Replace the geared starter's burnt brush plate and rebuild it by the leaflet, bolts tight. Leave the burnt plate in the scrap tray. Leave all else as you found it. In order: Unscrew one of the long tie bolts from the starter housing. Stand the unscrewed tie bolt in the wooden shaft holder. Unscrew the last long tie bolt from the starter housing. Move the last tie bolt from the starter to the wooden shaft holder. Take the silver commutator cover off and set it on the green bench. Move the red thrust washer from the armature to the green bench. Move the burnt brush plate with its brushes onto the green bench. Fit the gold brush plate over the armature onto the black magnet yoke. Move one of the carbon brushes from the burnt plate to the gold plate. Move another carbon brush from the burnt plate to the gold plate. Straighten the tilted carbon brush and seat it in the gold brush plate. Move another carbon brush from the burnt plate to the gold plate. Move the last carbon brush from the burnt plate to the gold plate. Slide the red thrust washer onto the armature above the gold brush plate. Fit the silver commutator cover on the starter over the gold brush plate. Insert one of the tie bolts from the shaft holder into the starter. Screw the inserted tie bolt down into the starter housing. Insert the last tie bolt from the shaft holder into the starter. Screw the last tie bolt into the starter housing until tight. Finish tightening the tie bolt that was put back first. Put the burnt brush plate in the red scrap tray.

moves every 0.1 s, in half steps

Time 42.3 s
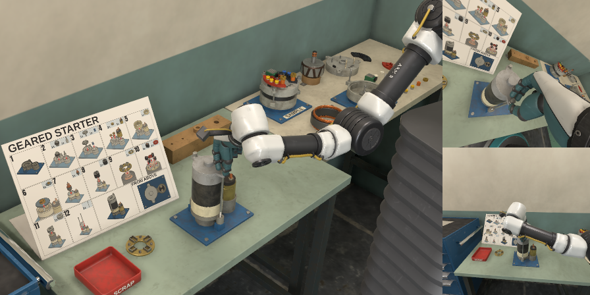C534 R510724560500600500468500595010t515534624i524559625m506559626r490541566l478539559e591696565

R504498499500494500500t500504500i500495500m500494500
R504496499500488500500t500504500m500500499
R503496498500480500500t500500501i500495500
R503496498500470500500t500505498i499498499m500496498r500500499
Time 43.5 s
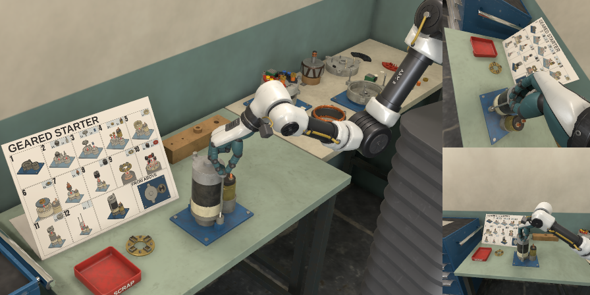C534 R510725561500600500400500493000t516539624i524556625m505552625r490540560l479539554e602710588

R501496502500388500500r500501497l500501498
R501496502500388500500l500501498
R501496502500386500500
R501496502500388500500r500501499l500501499
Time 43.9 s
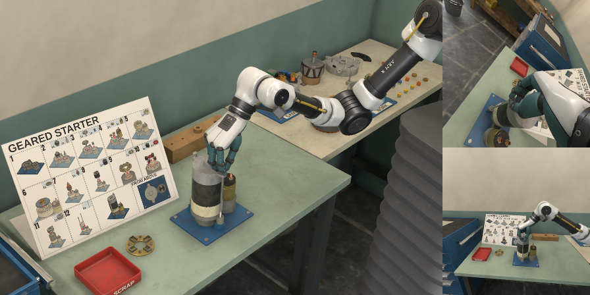C534 R510725561499600501435500424000t515539624i525556625m506552625r490541557l478541552e593705607

R500496500499388498500
R500496500499388498500
R500496500499392498500r499501499l500501499
R502496499500410500500
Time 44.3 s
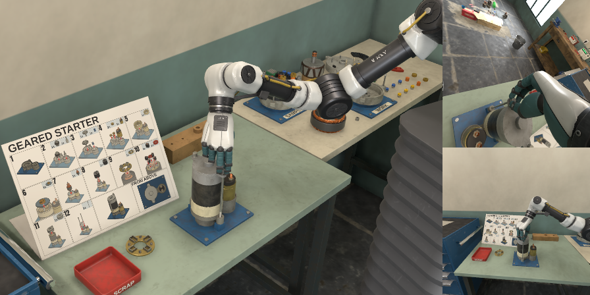C534 R509724561500600500506500400000t515539624i525556625m506553625r490542557l478542551e579695606

R502496499500430500500
R504496499500460500500t500512495i497492497m500496498
Rt500514495i497491497
Rt499510497i498493498m500498499
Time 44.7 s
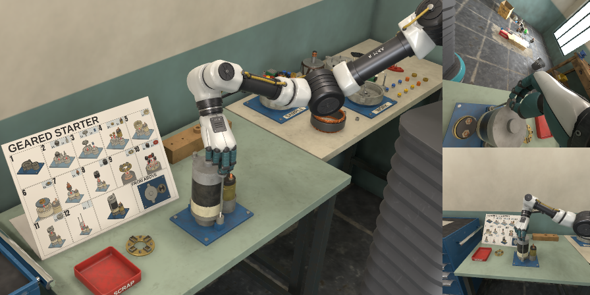C534 R509724561500600500538500408000t515539624i524556625m506552625r490543556l478542551e573689599

Rt499511496i498492497m500497498
Rt500513495i498491497m500496498
Rt500507498i499495499m500497499
R503496498500504500500t501500500i500501500m500499500
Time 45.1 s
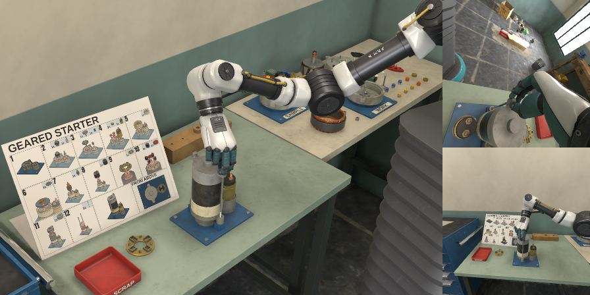C534 R509724561500600500538500408001t515539624i524556626m506553625r490543556l478542551e573689599

R502496496500510500500t500498500i500503500m500502500
R503498498501518502500t500496500i500505500m500504500
R503498498501526502500t500495500i500506500m500509500r500499502l500499501
R503496498500534500500t500494500m500509500r501497503l501497503
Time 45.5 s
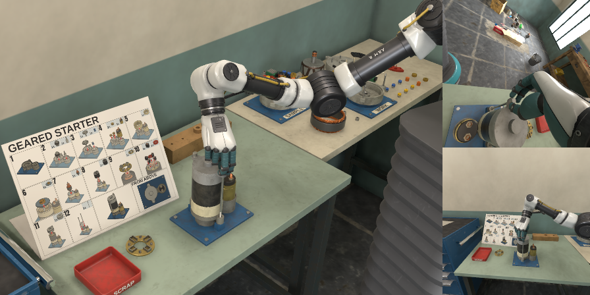C534 R509724561500600500528500404009t515534624i524560626m506557625r490542556l478542551e575691601

R503496501500554500500t500497500i500502500m501506500r500498506l501498506
R503496501500582500500m501501500r500499504l501499504
R506498501500602500500r500500503l500500503
R506496498498608501500i500499500r500500502l500500502
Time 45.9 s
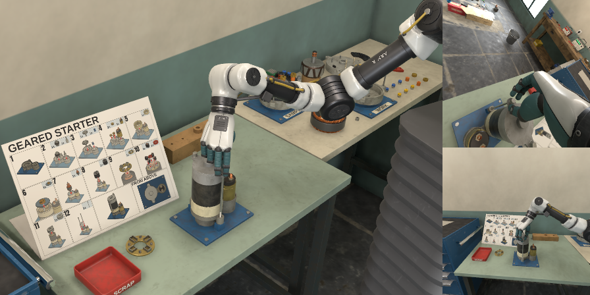C534 R509724561500600500477500403016t515531624i524562626m506562625r490540562l478540556e584699609

R505496497498608501500r500500502
R504496495500608500500r500500502l500500502
R502498496500610500500r500500502
R503498498500610500500r500500502
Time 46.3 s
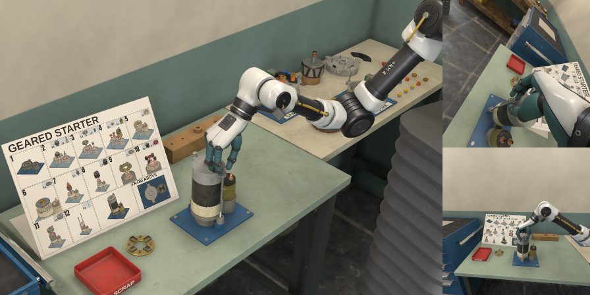C534 R510724561500600499416499446015t515531624i524562626m507562625r490540564l478540558e597708602

R503498498502608499500r500500502l501500501
R503498498502608499500
R502498496502608499500
R502498496502610499500l500499501
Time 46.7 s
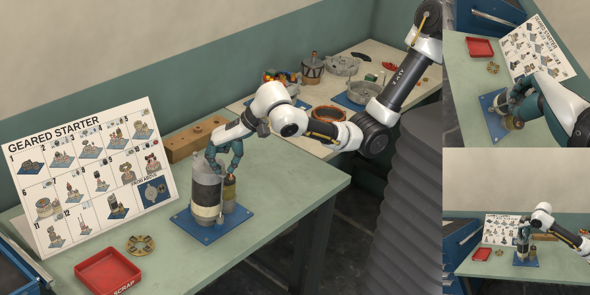C534 R510724561499600499402500518015t515531624i524562626m507562625r490540566l479540559e603709582

R502498496502610499500
R502498496501610497500
R502496496501604497500
R502494499502596499500
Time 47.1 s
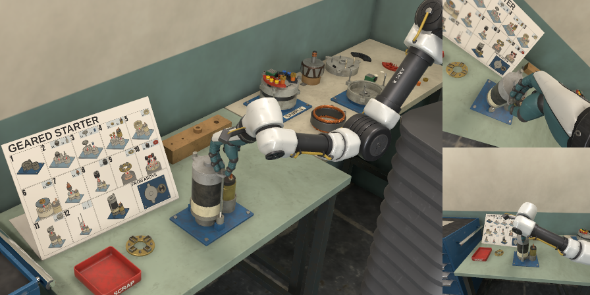C534 R510725560500600499441501581015t515531624i524562626m507562625r490540566l479539560e596701568

R503496498502570499500
R503496498502536499500
R504496499
hold
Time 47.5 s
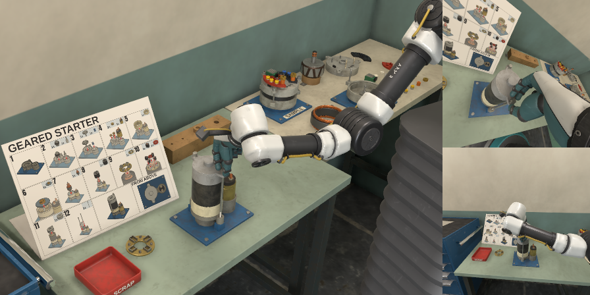C534 R510725560500600500470500595015t515531624i524562626m507562625r490540566l479539560e590696565

hold
R502498499500498500500t500505500i500494500m500495500
R501498497500496500500
R503498498500496500500i500494499m500495500
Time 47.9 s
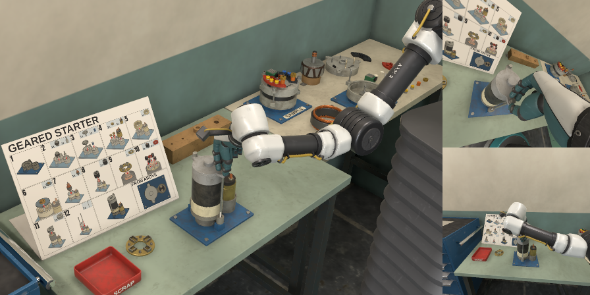C534 R510725560500600500469500595009t515535624i524558626m507558625r490540566l479539560e590696565

R503496498500494500500t500504500i499493499m500495500
R504496499500488500500t500502500m499500500
R503496498500480500500t501506498i499497499m500498498r500500499l500500499
R505498497500472500500t501512496i498495498m499495497r500500497l501500497
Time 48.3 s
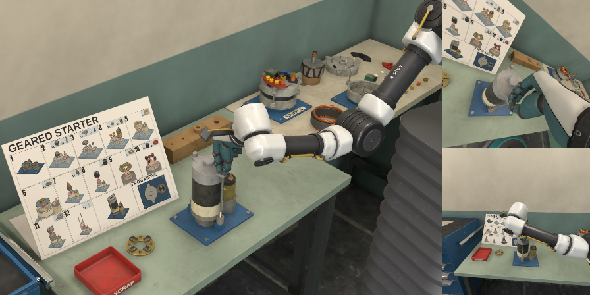C534 R510725560500600500461500592005t515536625i524554626m506557625r490540566l478539560e592697566

R506496498500460500500t501517493i498493496m500492496
R504496499500432500500t500510497i498494498m500495498r500500497l501501497
R504496502500404500500t500510496i498492497m500496498r500500497l501501497
R504496502498392501500t500510496i498492497r500500497
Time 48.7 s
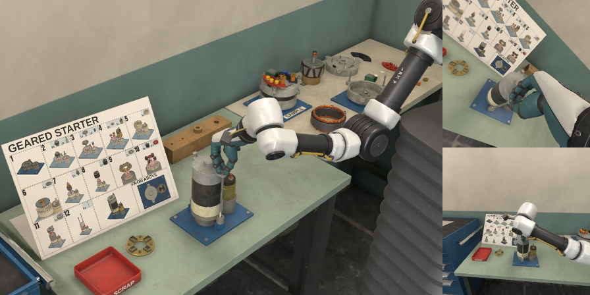C534 R510725560501600500425501566002t515538624i524556626m506555624r490540562l479539556e599704571

R504496502499388503500t501513495i498491496m500495498r500500497l500500498
R504496502501388502500i498490496r500500497l500500498
R502496503500388500500t501514495m500494498l500500498
R501496502500386500500r500501498l500501498
